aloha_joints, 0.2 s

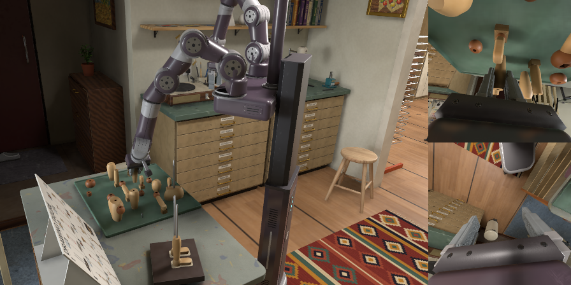R joints 20 11 21 130 0 17 -20, 306 -277 358, 0 0 -100, 0 100 0, 94. L joints 28 62 71 33 92 33 -156, 454 261 64, 45 -37 -81, 64 77 0, 26. Torso joints 973. Base. Camera -376 1427 799, 34 -86 -39, -92 -38 4
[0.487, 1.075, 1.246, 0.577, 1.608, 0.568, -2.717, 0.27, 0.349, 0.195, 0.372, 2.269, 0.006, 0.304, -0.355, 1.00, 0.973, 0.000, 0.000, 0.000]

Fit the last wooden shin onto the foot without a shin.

[0.487, 1.029, 1.269, 0.599, 1.608, 0.568, -2.716, 0.22, 0.350, 0.195, 0.372, 2.269, 0.006, 0.304, -0.356, 1.00, 0.973, 0.000, 0.000, 0.000]
